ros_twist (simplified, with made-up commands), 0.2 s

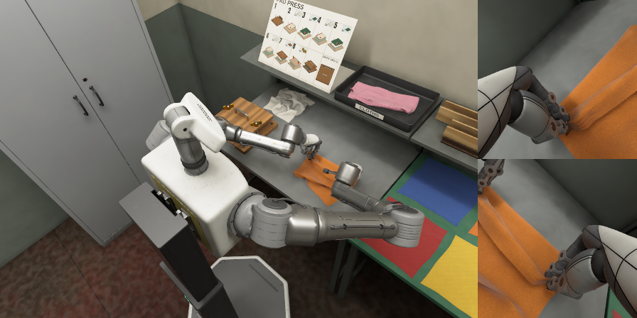R 638 -156 814, 0 0 -100, 97 23 0, 0, tips 17 41 135, 27 53 135, 6 51 134, -11 46 60. L 663 60 812, -1 0 -100, -97 24 1, 0, tips 16 -38 135, 26 -49 134, 8 -51 135, -11 -46 60. Base. Camera -182 -551 2050, 37 53 -76, 71 -69 -14

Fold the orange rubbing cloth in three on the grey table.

right_twist: {linear: {x: 0.006, y: -0.002, z: -0.031}, angular: {x: 0.00, y: 0.00, z: 0.00}}
right_gripper: {position: 0.000}
right_thumb: {thumb_x: 0.000, thumb_y: 0.000, thumb_z: 0.000}
right_index: {index_x: 0.000, index_y: 0.000, index_z: 0.000}
right_middle: {middle_x: 0.000, middle_y: 0.000, middle_z: 0.000}
right_ring: {ring_x: 0.000, ring_y: 0.000, ring_z: 0.000}
left_twist: {linear: {x: 0.012, y: -0.004, z: -0.031}, angular: {x: 0.00, y: 0.00, z: 0.00}}
left_gripper: {position: 0.000}
left_thumb: {thumb_x: 0.000, thumb_y: 0.000, thumb_z: 0.000}
left_index: {index_x: 0.000, index_y: 0.000, index_z: 0.000}
left_middle: {middle_x: 0.000, middle_y: 0.000, middle_z: 0.000}
left_ring: {ring_x: 0.000, ring_y: 0.000, ring_z: 0.000}
cmd_vel: {linear: {x: 0.000, y: 0.000}, angular: {z: 0.00}}
